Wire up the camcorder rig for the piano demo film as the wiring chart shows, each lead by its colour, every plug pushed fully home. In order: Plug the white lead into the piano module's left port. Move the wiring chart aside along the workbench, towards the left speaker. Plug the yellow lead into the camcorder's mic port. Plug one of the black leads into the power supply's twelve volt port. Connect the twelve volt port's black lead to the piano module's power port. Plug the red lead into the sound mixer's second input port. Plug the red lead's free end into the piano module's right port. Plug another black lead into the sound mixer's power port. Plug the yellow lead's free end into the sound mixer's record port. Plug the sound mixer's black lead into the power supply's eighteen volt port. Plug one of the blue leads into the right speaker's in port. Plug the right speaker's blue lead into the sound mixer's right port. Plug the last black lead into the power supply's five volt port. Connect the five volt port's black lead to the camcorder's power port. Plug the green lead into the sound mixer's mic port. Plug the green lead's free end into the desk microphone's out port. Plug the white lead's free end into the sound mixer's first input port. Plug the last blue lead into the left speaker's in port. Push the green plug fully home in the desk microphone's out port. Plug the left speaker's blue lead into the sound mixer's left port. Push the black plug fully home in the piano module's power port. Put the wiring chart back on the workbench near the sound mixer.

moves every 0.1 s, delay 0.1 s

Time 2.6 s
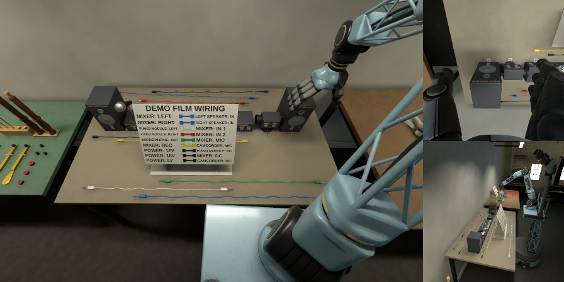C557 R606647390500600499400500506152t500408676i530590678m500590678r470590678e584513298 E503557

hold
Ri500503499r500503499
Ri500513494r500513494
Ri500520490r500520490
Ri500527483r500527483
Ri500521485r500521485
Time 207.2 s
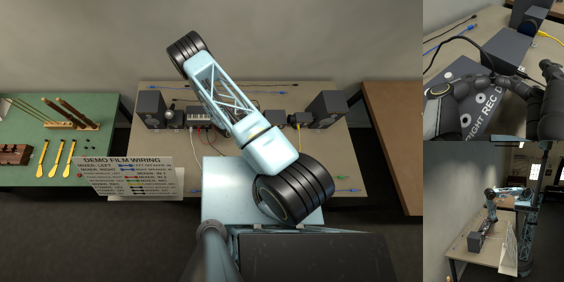C569 R570763383577548542549497413005t500483656i530595676m500511661r470595676e481621368 E500569

Rm500501500
Rt500499500
R501500501t500499500m500501500
Rt500497500m500502500
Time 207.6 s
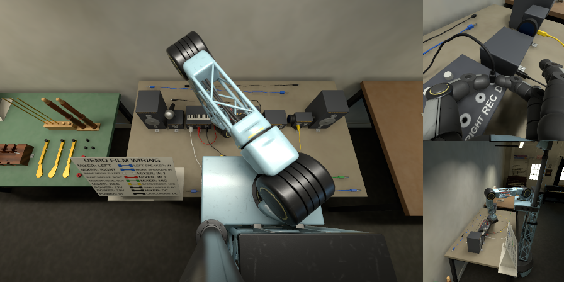C569 R570763383577548542549497413008t500481656i530595676m500513661r470595676e481621368 E500569

Rt500493501i500510495m500507499r500510495
Ri500519489m500507499r500517491
Rt500497501i500520488m500505499r500517490
Rt500501501i500518488m500501500r500516489
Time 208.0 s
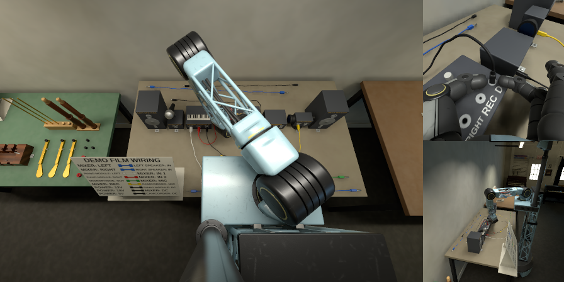C569 R570763383577548542549497413021t500476657i530611667m500520660r470610668e481621368 E500569

R498497499i500512491r500513490
R495492497t500500501i500507494m500502500r500510492
R492485495499500501500i500504497r500506495
R490479492498500503500t500499500
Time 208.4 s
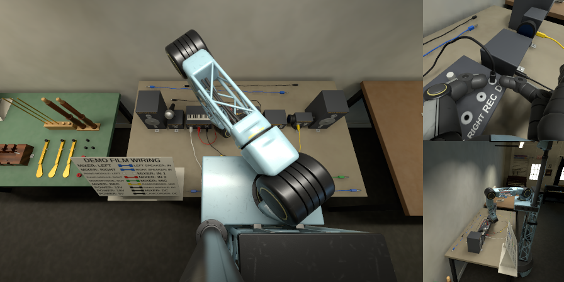C569 R568760382577548542549497413021t500477658i530624658m500521660r470623658e480617367 E500569

R488473490496501506500i500501499
R488469487493502509500e508446496
R488468486492502511500e507439492
R489469486491503512500e514437492
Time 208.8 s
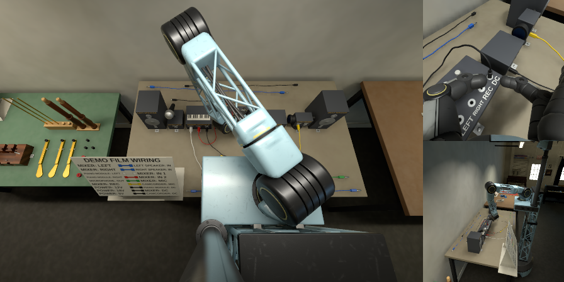C569 R563749377572559537549495413022t500476658i530624657m500522660r470624657e481601366 E500569

R489468486490503512500
R490468486490504511500
R489467485491504511500
R488466483491505511500
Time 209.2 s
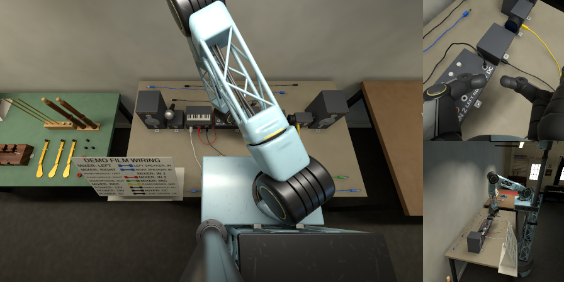C569 R557734370561576524546492411022t500476658i530624657m500522660r470624657e492568361 E500569

R488465482491506511500
R488466482491506510500
R488468483492505509500
R488472483493505509500
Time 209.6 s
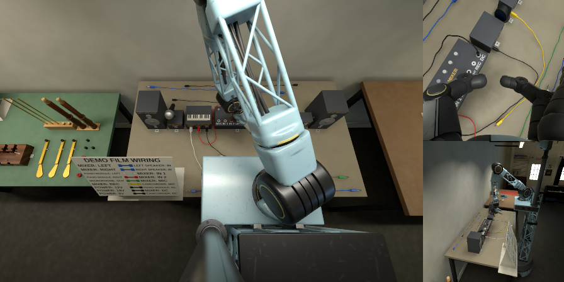C569 R552719362550586511541487410022t500476658i530624657m500522660r470624657e503545350 E500569

R489475483493506508500
R489477484493506508500
R488477483492507508500
R487478481492508508500
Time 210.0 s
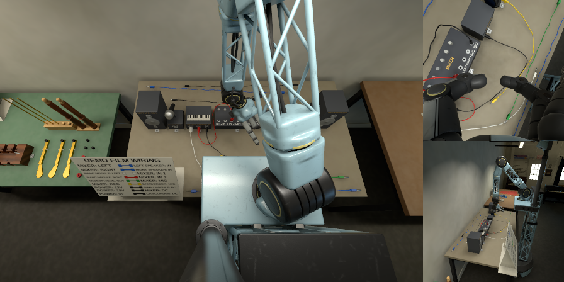C569 R546709355541591499535483408023t500476658i530624657m500522660r470624657e520530343 E500569

R486480479492509509500
R483486477492511510500
R481493475492512511500
R481505475492514511500
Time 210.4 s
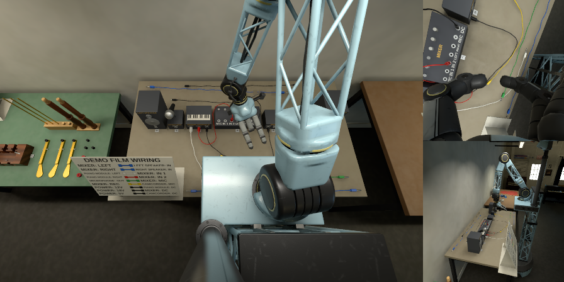C569 R540702346529595486525479406023t500476658i530624657m500522660r470624657e534524340 E500569

R481516476493515511500
R481529478494515511500
R482540480495515510500
R484547483497515509500
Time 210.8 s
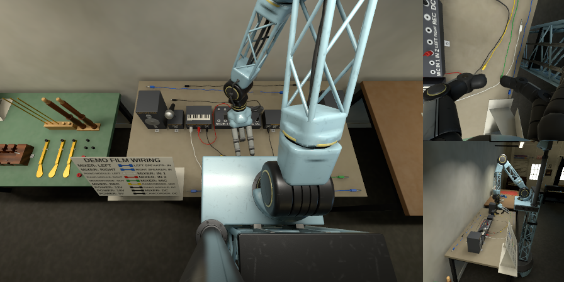C569 R530713335509596473506472404023t500476658i530624657m500522660r470624657e545533352 E500569

R486551486499515509500
R488552487501514508500
R490552489502513507500
R490551492504512507500e472556532
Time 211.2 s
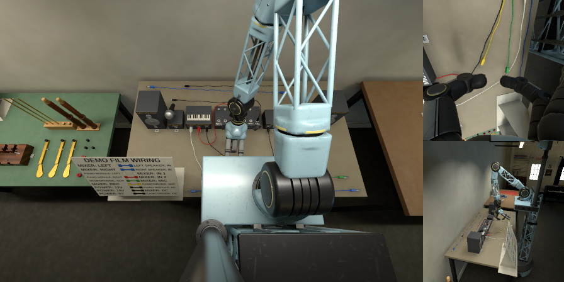C569 R525732330495596472491472404023t500476658i530624657m500522660r470624657e542549365 E500569

R490550493505512507500e464558527
R490545493506513508500e466558522
R490540494507514509500e476557520
R492532496509513509500e486554517
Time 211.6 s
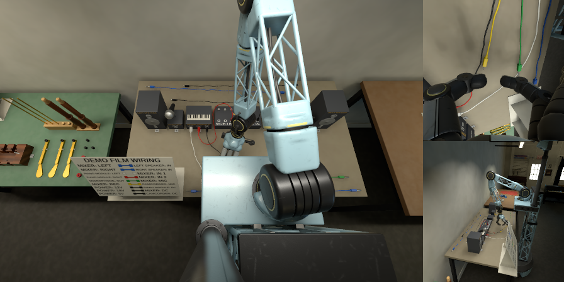C569 R520752327480596481476476406023t500476658i530624657m500522660r470624657e530574377 E500569

R494523497510513509500e496549514
R495515498511512510500
R495508500512511511500
R497505501511510511500
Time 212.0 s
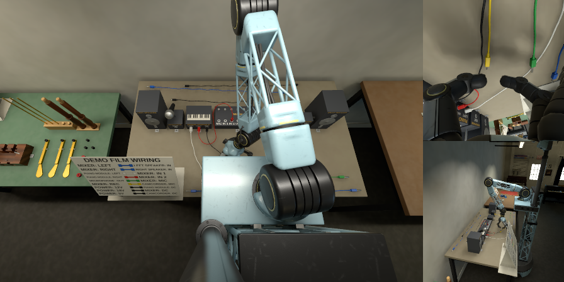C569 R516761327463593502460486410023t500476658i530624657m500522660r470624657e530598385 E500569

R498504501510508510500
R499505500508506508500
R499506500505504506500
R500504500503502504500
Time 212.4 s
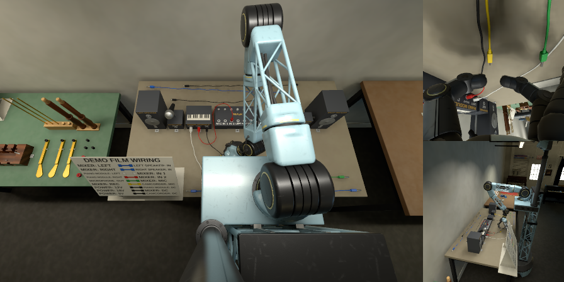C569 R515763327454588515453490412023t500476658i530624657m500522660r470624657e538609387 E500569

hold
hold
hold
R495505502499499501500
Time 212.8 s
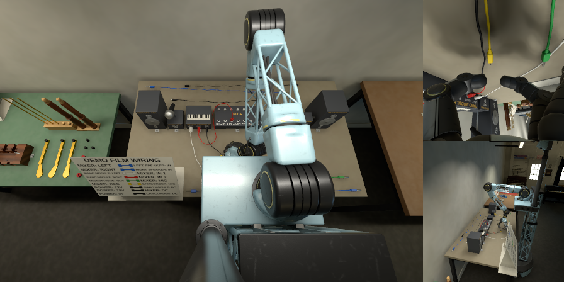C569 R515763328452586517452491413023t500476658i530624657m500522660r470624657e541613388 E500569

R489509505497499502500
R482513508495499502500
R479516510494498503500
R479517510493498503500
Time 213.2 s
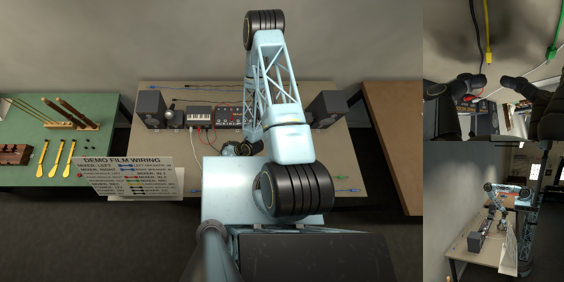C569 R509768330450586512454485413023t500476658i530624657m500522660r470624657e540614388 E500569

R482517509494498503500
R488516505e499509501
R494514502498499501500e498512500
R499510501
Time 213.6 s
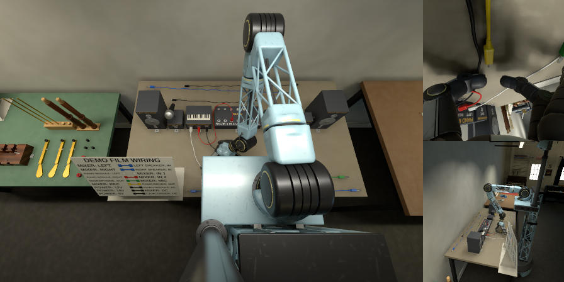C569 R503776333446584504457477413022t500476658i530624657m500522660r470624657e541618388 E500569

R503506504
R504505507
R506504511t500496503
R506504511t500494504
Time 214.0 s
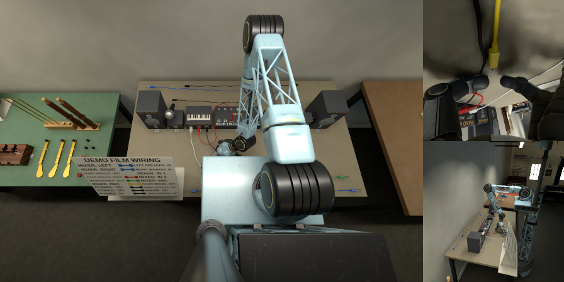C569 R504777335447584505457478412018t500481655i530624657m500522660r470624657e541618388 E500569

R505503507t500492505
R502503499t500491505
R501504492t500491505
R506504488t500491505
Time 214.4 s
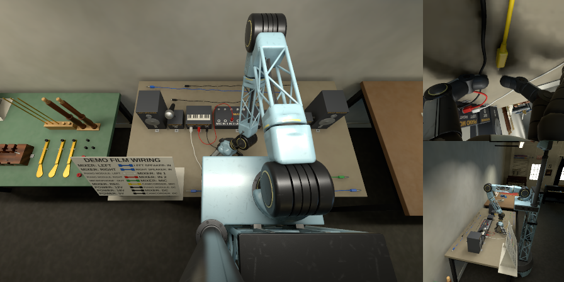C569 R505776336447584505457478412021t500477656i530624657m500522660r470624657e542617388 E500569

R513504486t500492505
R517505487
R519505488
R520506489499501500500
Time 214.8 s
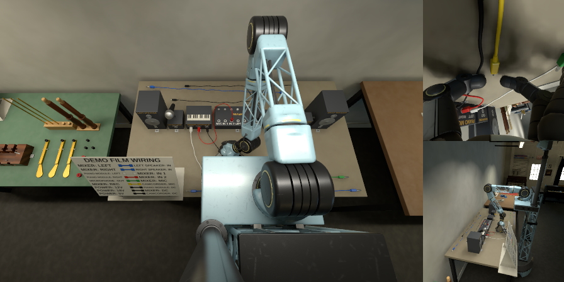C569 R510776332446584505458479412024t500474658i530624657m500522660r470624657e546619388 E500569

R519506488500502499500
R515508489502502498500t500497504
R510509491504502496500t500498503
R507509493504503496500t500499503
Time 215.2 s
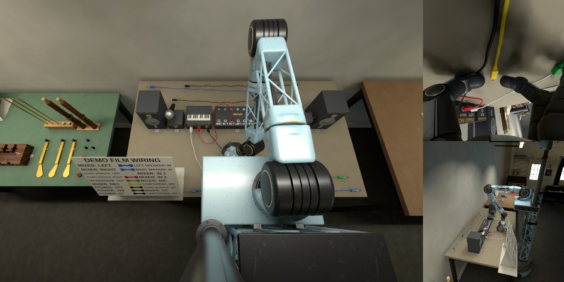C569 R514776330449585511458487410026t500473659i530624657m500522660r470624657e543623388 E500569

R505509494503503498500t500499503
hold
Rt500500502
R504508496498502500500t500501502i500498502
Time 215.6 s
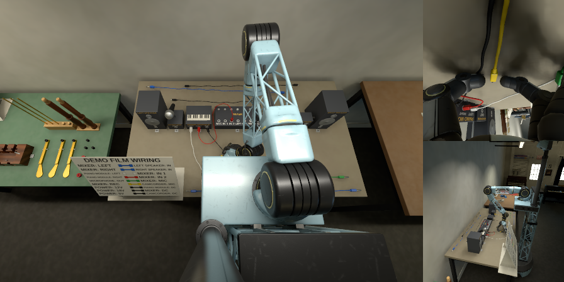C569 R514777329451586515457492410025t500473659i530626655m500522660r470624657e541625388 E500569

hold
Rt500501502
Rt500502502i500497503
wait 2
Rt500502502i500496504
hold
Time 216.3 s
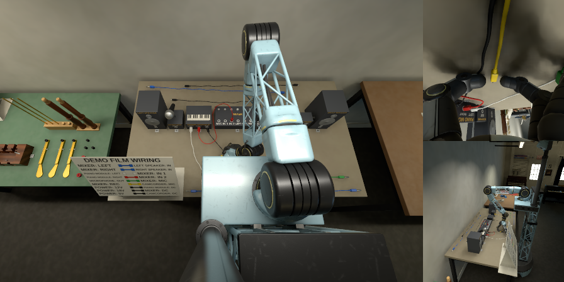C569 R514777329452586515457492410024t500474659i530626656m500522660r470624657e541625388 E500569

Rt500503501i500497503
Ri500499501
hold
hold
R503505495t500503501i500499501
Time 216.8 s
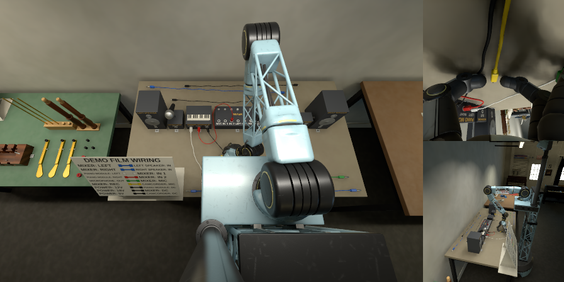C569 R514777329452586515457491410024t500475658i530626656m500522660r470624657e541625388 E500569

R503502495e501507499
R503500495e502506501
R503498496500503500500i500496503
R503500496500503500500t500501500i500496503
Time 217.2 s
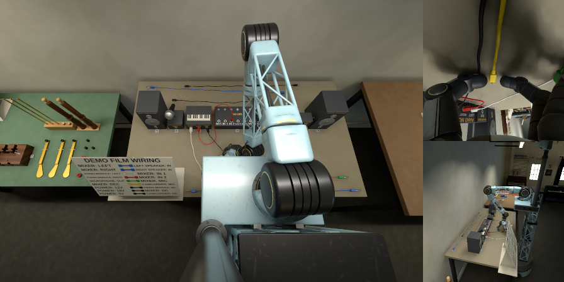C569 R515776328452586515456491411021t500477659i530625656m500522660r470624657e541625388 E500569

R503504497500503500500
R502507498t500499499
R501507499t500498499i500497502
Rt500497500
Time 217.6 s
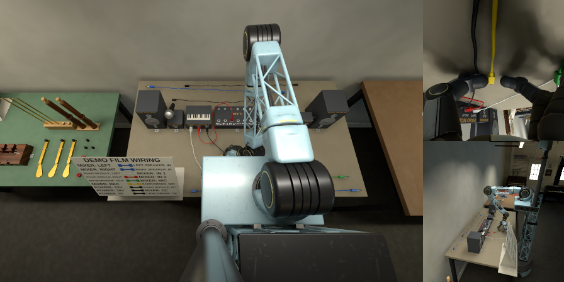C569 R516776327452586516453491412020t500478657i530624657m500522660r470624657e542626388 E500569

Ri500496504
Rt500497502i500496503
R501505499t500496503i500496504
Ri500497503
Rt500499503i500499501m500498500
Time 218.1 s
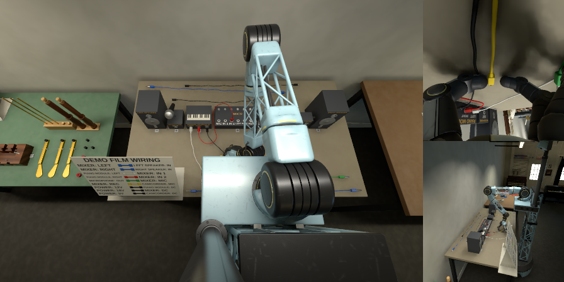C569 R516777327452587516454490412021t500477656i530624657m500522660r470624657e542626388 E500569

R501505501t500499502i500500501m500498499
R502505501t500503500i500496503m500492496r500496503
R502505502t500506498i500493506m500486493r500493506
R502505502t500508497m500485492r500492506
